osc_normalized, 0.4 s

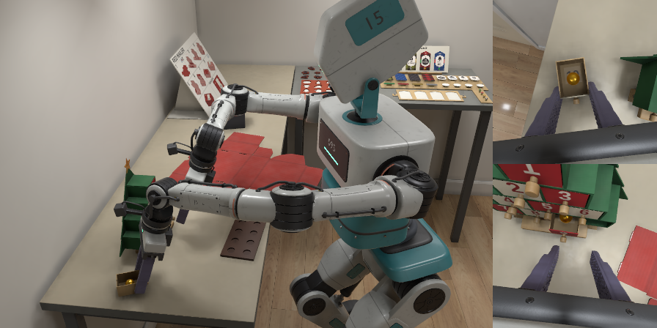R 550 -73 864, 33 -12 -94, -34 -94 0, 56. L 685 128 821, 34 1 -94, 4 -100 0, 46. Base. Camera 587 1027 1649, -17 -85 -50, -98 21 -3

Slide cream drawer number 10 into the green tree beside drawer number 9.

[0.023, -0.053, -0.004, 0.000, 0.000, 0.000, 0.13, 0.000, -0.001, 0.015, 0.000, 0.000, 0.000, 0.32, 0.000, 0.000, 0.000]
